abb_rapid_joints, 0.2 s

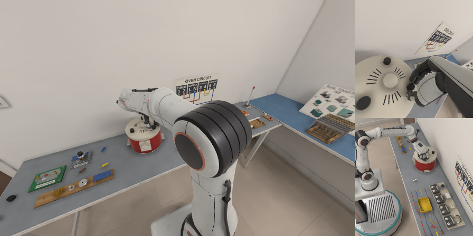R joints -17 5 105 -60 73 66, 609 45 178, 0 0 -100, 61 -80 0, 32, tips 21 40 176, 34 93 177, 8 94 178, -14 57 94, -31 56 84. Torso joints 384. Camera 21 124 682, 73 -30 -61, -38 -92 0
MoveAbsJ [-17.0,5.2,104.7,-59.9,72.9,66.1], vmax, fine, tool0;
g_MoveTo 32.2;
Set_thumb [21.1,40.1,176.4];
Set_index [33.6,93.3,177.5];
Set_middle [8.5,93.7,178.1];
Set_ring [-14.0,57.3,93.5];
Set_little [-30.7,56.0,84.2];
Set_torso [384.4];

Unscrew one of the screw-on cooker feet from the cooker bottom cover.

MoveAbsJ [-18.8,12.4,95.7,-65.1,90.9,74.3], vmax, fine, tool0;
g_MoveTo 32.7;
Set_thumb [21.3,39.9,176.4];
Set_index [33.6,93.1,177.4];
Set_middle [8.5,93.9,178.2];
Set_ring [-14.1,57.4,93.0];
Set_little [-30.5,55.9,83.7];
